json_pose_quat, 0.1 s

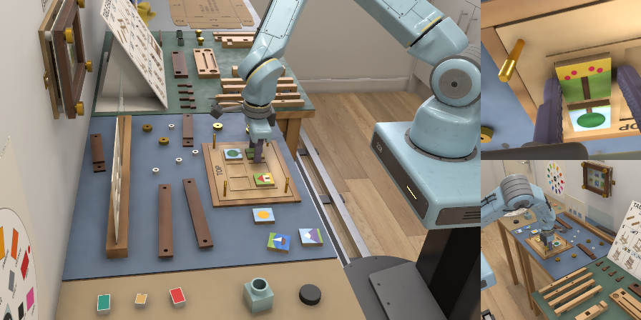R 501 -63 25, 1 0 -100, -1 100 0, 45. Base. Camera 715 882 640, -16 -81 -56, -99 15 6
{"arm": {"position": [0.501, -0.063, 0.025], "rotation": [0.003, -0.007, 1.000, 0.000], "gripper": 0.045}, "base": [0.000, 0.000, 0.000]}

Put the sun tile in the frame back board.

{"arm": {"position": [0.501, -0.062, 0.034]}}
